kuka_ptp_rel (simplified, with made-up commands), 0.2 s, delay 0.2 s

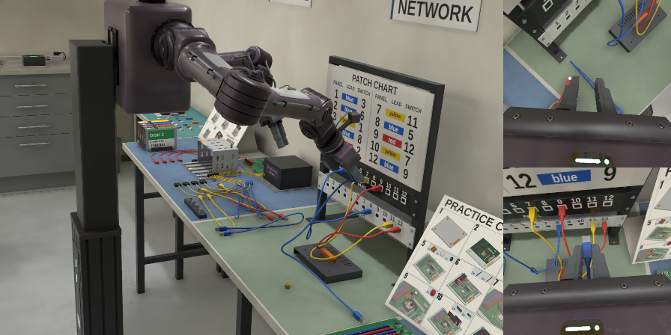R joints 0 81 -18 121 -34 -32 99, 511 -337 301, 67 2 -74, 3 -100 0, 13. L joints 55 37 -63 107 -74 -29 93, 487 44 287, 28 -32 -90, -76 -64 -1, 23. Torso joints 923. Base. Camera -369 -1571 805, 40 86 -31, 91 -41 4

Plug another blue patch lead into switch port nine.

R: PTP_REL {A1 2.63, A2 -7.64, A3 -4.38, A4 -6.64, A5 4.59, A6 -1.51, A7 -8.24}
R: GRIP(0.0)
L: PTP_REL {A1 0.02, A2 -0.03, A3 -0.02, A4 0.10, A5 -0.06, A6 -0.07, A7 0.13}
